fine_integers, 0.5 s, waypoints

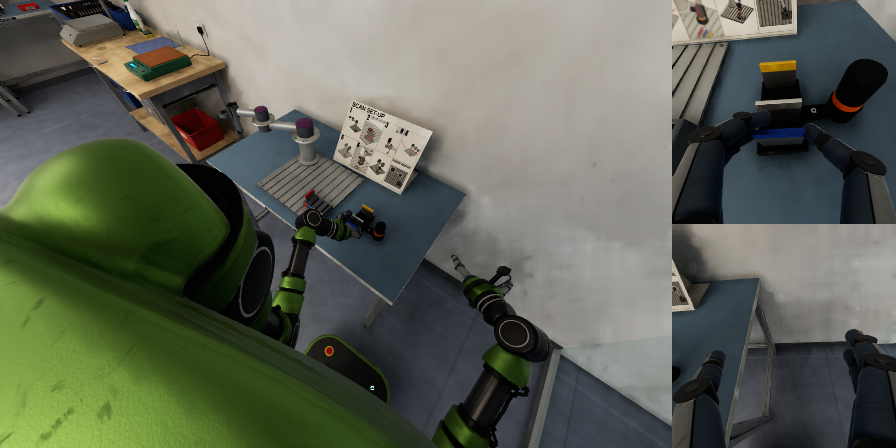R 540 -149 1002, 82 0 -57, 0 -100 0, 126, tips 0 -75 146, 12 74 147, -12 74 147. L 542 289 865, 79 -4 -61, -15 -98 -13, 41, tips 0 28 144, 12 -22 144, -12 -38 147. Base. Camera 89 42 1628, 45 33 -83, 59 -80 0
54013,-14903,100192,27866,33,14482,12610,0,-7489,14557,1152,7370,14671,-1151,7369,14672,54155,28873,86459,-27649,3033,-13564,4118,0,2843,14356,1151,-2196,14396,-1152,-3773,14653,0,0,0

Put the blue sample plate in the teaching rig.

54010,-14888,100199,27864,35,14483,12610,0,-7483,14560,1151,7361,14675,-1152,7360,14675,54181,29202,89771,-27628,3176,-13505,2016,0,874,13795,1151,-1281,14195,-1151,-1039,14038,0,-1,0
